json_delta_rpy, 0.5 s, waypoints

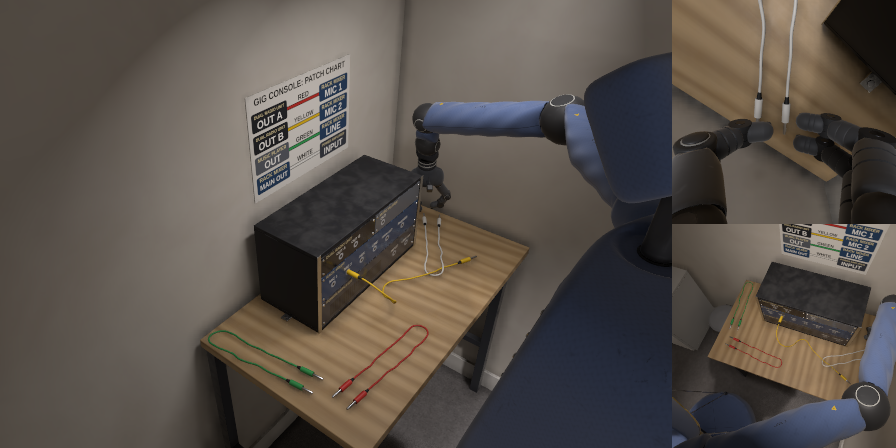R 949 -569 831, 4 -15 -99, 64 76 -9, 25, tips 0 -24 159, 15 23 160, -15 23 160. Base. Camera -123 598 1861, 66 -48 -58, -59 -81 1

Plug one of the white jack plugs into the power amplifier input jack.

{"arm": {"position": {"x": -1.5, "y": 1.4, "z": -55.3}, "rotation": {"roll": -0.2, "pitch": -0.4, "yaw": 0.6}, "thumb": {"thumb_x": 0.0, "thumb_y": -0.2, "thumb_z": -0.2}, "index": {"index_x": 0.0, "index_y": -0.2, "index_z": -0.1}, "middle": {"middle_x": 0.0, "middle_y": -0.1, "middle_z": 0.1}}}
